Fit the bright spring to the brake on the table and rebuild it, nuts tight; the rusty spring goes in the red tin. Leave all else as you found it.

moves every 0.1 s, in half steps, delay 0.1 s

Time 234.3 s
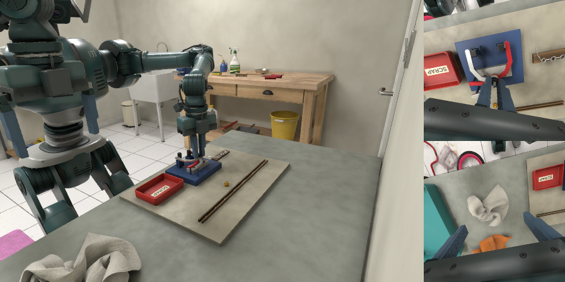C522 R437542356499600500554500584110e364498345 L489586434500600500581500559012e492518509

L500500500500384500500
L500500500500384500500e500494503
L500500500500386500500
L500500500502386499500
L500500500500384497500
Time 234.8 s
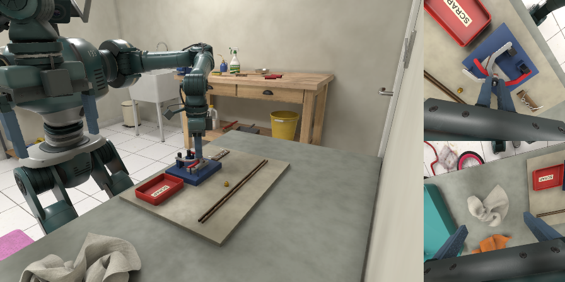C522 R437542356499600500554500584110e364498345 L489586434500600500487500599012e492517509

L500498500499384498500
L500498500500384500500e500492503
L502498499500384500500
L502498499499384498500
L502498499499386498500
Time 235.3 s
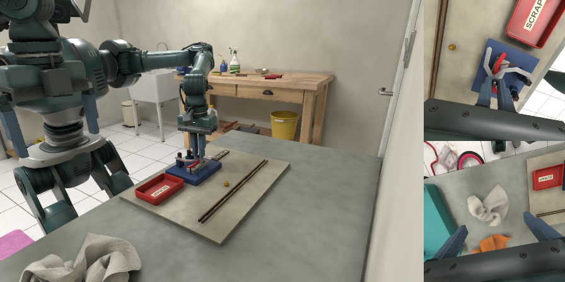C522 R437542356499600500554500584110e364498345 L489586434500600500406500534012e492516508

L502498499500386500500
L502498499502384499500e499492496
L502498499500384497500
L502498499500384497500
L502498499499384498500
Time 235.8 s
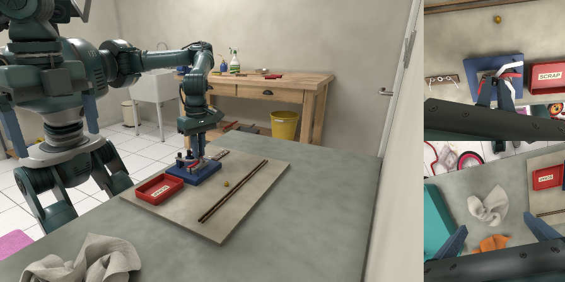C522 R437542356499600500554500584110e364498345 L489586434500600500426500432012e492515508

L502498499499384498500e499488498
L502498499500384500500
L502496499500384500500
L502496499500386497500
L503496500500386497500
